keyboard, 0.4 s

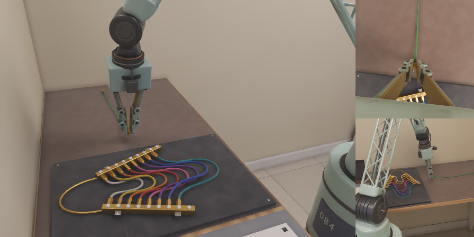R -153 491 829, -8 98 15, 94 3 34, 11. Base. Camera 547, 1 48 88, 100 -2 0

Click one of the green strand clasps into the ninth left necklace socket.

> d53 r13 s80 e6 j3 x11
